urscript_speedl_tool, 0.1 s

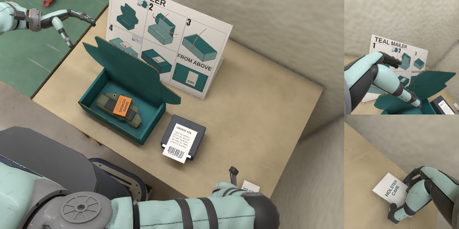R 258 1047 72, 7 96 25, 91 4 -41, 37, tips 13 6 95, 13 73 94, 5 36 62. L -261 772 517, 77 32 -55, -55 -8 -83, 81, tips 13 10 103, 18 -89 104, 3 -89 105. Camera 1050, 1 95 32, 100 -1 0

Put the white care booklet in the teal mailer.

speedl(in_tool([-0.001, 0.004, 0.002, 0.00, 0.00, 0.00]), a=5) # right
rq_move(203) # right
set_thumb([0.001, 0.016, 0.005]) # right
set_index([0.000, 0.000, 0.000]) # right
set_middle([0.000, 0.000, 0.000]) # right
speedl(in_tool([0.000, 0.000, 0.000, 0.00, 0.00, 0.00]), a=5) # left
rq_move(0) # left
set_thumb([0.000, 0.000, 0.000]) # left
set_index([0.000, 0.000, 0.000]) # left
set_middle([0.000, 0.000, 0.000]) # left
